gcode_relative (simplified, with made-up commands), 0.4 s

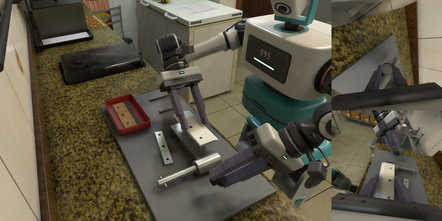R 429 84 86, -2 74 -67, 99 11 9, 57. L 451 277 70, 67 -32 -67, 67 -12 73, 36. Base. Camera 683 609 543, -25 -78 -58, -94 33 -5

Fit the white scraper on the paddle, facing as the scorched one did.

T1 G91 G1 X0.1 Y0.2 Z-7.2 A-0.5 B-0.4 C0.0 S47.4
T2 G91 G1 X0.0 Y0.0 Z0.0 A0.0 B0.0 C0.0 S0.3
